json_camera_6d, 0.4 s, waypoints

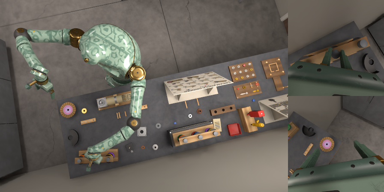R -657 -23 1140, -29 56 78, -85 -52 6, 110. L -354 450 1186, -27 56 78, -87 -49 5, 26. Base. Camera 1405, 1 -12 -99
{"right": {"position": [-0.657, -0.023, 1.140], "rotation": [-0.442, 0.644, -0.625, -0.849, -0.524, 0.061], "gripper": 0.110}, "left": {"position": [-0.354, 0.450, 1.186], "rotation": [-0.410, 0.670, -0.618, -0.871, -0.489, 0.048], "gripper": 0.026}, "base": [0.000, 0.000, 0.000]}

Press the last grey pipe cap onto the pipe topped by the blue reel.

{"right": {"position": [-0.657, -0.022, 1.140], "rotation": [-0.442, 0.644, -0.625, -0.849, -0.524, 0.061], "gripper": 0.110}, "left": {"position": [-0.354, 0.451, 1.183], "rotation": [-0.412, 0.673, -0.615, -0.871, -0.490, 0.048], "gripper": 0.000}, "base": [0.000, 0.000, 0.000]}
